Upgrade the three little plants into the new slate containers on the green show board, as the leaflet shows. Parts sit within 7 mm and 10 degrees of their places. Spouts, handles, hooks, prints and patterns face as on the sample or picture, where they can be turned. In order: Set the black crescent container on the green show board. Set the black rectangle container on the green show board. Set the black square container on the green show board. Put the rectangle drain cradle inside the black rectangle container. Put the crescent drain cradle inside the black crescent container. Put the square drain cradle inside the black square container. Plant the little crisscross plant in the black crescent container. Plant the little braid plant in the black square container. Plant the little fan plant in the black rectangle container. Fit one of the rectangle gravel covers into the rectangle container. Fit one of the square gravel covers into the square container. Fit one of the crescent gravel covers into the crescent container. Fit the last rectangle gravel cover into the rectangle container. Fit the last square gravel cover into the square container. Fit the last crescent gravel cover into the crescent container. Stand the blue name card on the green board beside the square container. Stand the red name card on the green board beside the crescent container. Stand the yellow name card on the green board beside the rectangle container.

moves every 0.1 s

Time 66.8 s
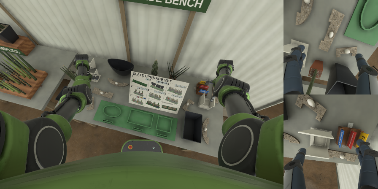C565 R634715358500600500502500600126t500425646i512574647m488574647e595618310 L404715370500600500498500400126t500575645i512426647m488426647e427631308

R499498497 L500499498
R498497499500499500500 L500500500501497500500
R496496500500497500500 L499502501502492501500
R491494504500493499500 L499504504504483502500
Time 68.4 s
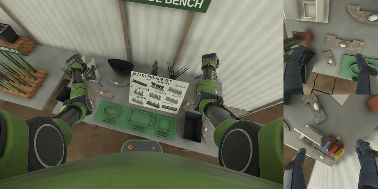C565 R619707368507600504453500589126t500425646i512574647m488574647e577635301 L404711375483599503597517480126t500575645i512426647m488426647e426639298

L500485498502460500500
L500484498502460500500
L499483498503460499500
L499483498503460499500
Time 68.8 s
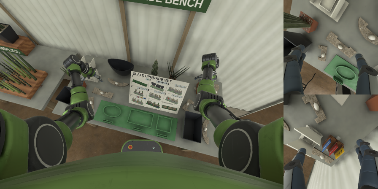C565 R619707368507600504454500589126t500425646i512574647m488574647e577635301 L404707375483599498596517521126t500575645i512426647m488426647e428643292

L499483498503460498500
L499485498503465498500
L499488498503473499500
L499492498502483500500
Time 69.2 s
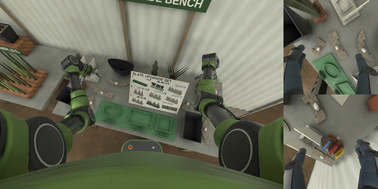C565 R619707368507600504454500589126t500425646i512574647m488574647e577635301 L403701375487599495578514562126t500575645i512426647m488426647e429646287

hold
L500498499500497500500
hold
hold
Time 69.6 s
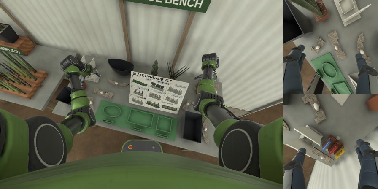C565 R619707368507600504454500589126t500425646i512574647m488574647e577635301 L403701375487599494575513565126t500575645i512426647m488426647e430647286

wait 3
R500499498 L500499498
hold
L500499498
hold
hold
B501500498
B508497489
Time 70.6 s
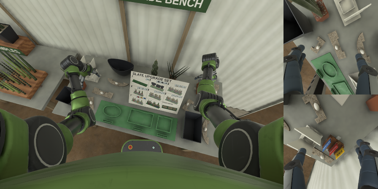C565 R619707368507600504454500589126t500425646i512574647m488574647e577635301 L403701375487599494575513565126t500575645i512426647m488426647e430647286

L500499499 B519491474
B530485459
B538482449
B541481446
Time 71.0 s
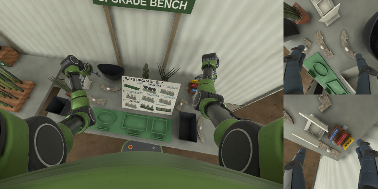C565 R620706369508600505454500589126t500425646i512574647m488574647e579635303 L404701376488599495575513565126t500575645i512426647m488426647e431647288

B538482449
B529486460
B517492475
hold
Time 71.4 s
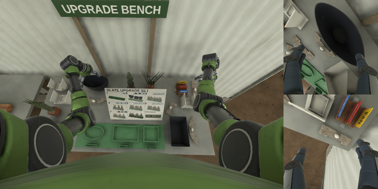C565 R618708365507600504454500589126t500425646i512574647m488574647e575636296 L402701372487599493575514565126t500575645i512426647m488426647e428647281

hold
hold
hold
hold
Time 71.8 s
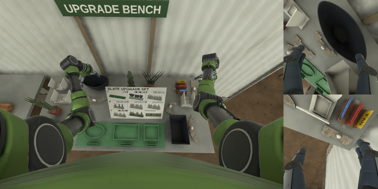C565 R620706368508600505454499589126t500425646i512574647m488574647e578635303 L404700375488599495575513565126t500575645i512426647m488426647e431647288

hold
R502501500
hold
hold
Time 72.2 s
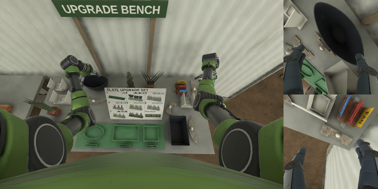C565 R619707367507600504454500589126t500425646i512574647m488574647e577635299 L403701374487599494575514565126t500575645i512426647m488426647e429647285

hold
hold
hold
R500500500
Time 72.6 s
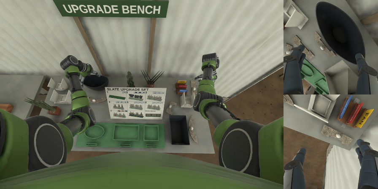C565 R619707368508600504454500589126t500425646i512574647m488574647e577635301 L403701375487599494575513565126t500575645i512426647m488426647e430647286

Lt500503499i500497499m500497499
Lt500512494i500488494m500488494
Lt500521487i500479487m500479487
Lt500523483i500476484m500476484
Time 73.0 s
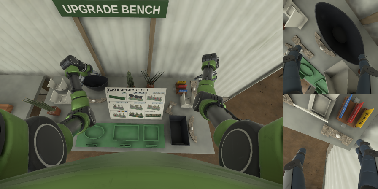C565 R619707367507600504454500589126t500425646i512574647m488574647e577635300 L403701375487599494575514565126t500586640i512416641m488416641e430647286

Lt500517487i500482487m500482487
hold
hold
hold
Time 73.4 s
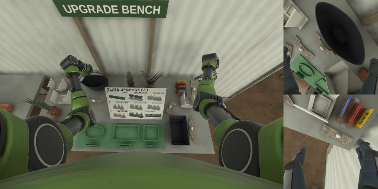C565 R619707367507600504454500589126t500425646i512574647m488574647e577635300 L403701375487599494575514565126t500603627i512398629m488398629e430647286

L500500500501496500500t500497502i500502502m500502502
L499502503501491499500t500488508i500512507m500512507
L498504507502482498500t500488508i500513508m500513508
L498506511503476497500t500489507i500511507m500511507
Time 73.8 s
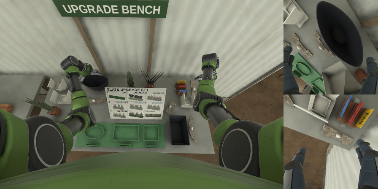C565 R619707367507600504454500589126t500425646i512574647m488574647e577635300 L403701375488599494571513570126t500596632i512405633m488405633e430647286

L498507514504471497500t500491506i500510507m500510507
L498509514504469497500t500495504i500506504m500506504
L497509514505468496500t500496503i500506504m500506504
L497510514505469496500t500499500i500503501m500503501
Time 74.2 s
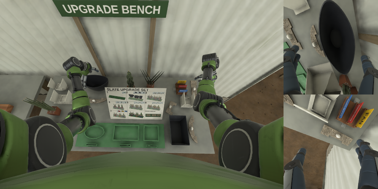C565 R619707367507600504454500589126t500425646i512574647m488574647e577635300 L402704381495600495540507592126t500586639i512416641m488416641e430646287

L498513513506471496500t500493503i500507503m500507503
L498516511505475497500t500497502i500502501m500502501
L499517506504483498500t500493503i500504502m500504502
L499514503t500489505i500508504m500508504
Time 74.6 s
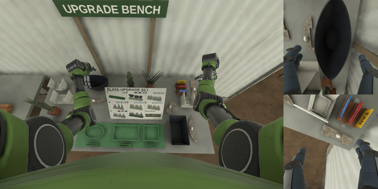C565 R619707367507600504454500589126t500425646i512574647m488574647e577635300 L402710385500600499510501599126t500581641i512420643m488420643e430646287

L500509500501497500500t500488505i500509504m500509504
Lt500503500i500498500m500498500
Lt500510496i500492497m500492497
Li500492496m500492496
